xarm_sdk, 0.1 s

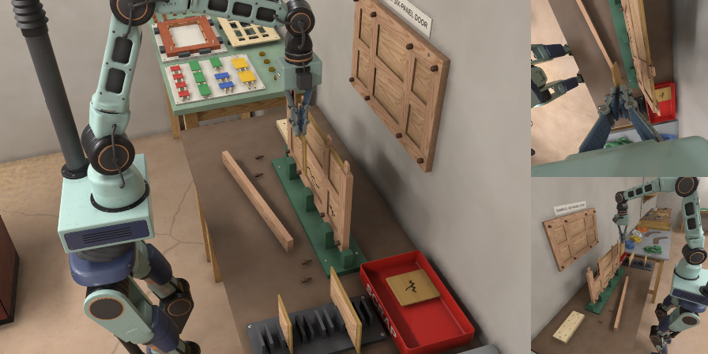R 496 -33 1176, -1 -3 -100, 100 6 -1, 5. Base. Camera 199 -1180 1953, 14 77 -62, 98 -21 -5
arm.set_servo_cartesian([496.0, -32.6, 1176.0, -179.3, 1.8, 93.3])
arm.set_gripper_position(28)
base.move(0.0, 0.0, 0.0)

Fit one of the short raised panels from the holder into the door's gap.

arm.set_servo_cartesian([506.6, 14.5, 1198.0, -179.3, 1.5, 93.3])
arm.set_gripper_position(2)
base.move(-0.1, 0.0, 0.0)
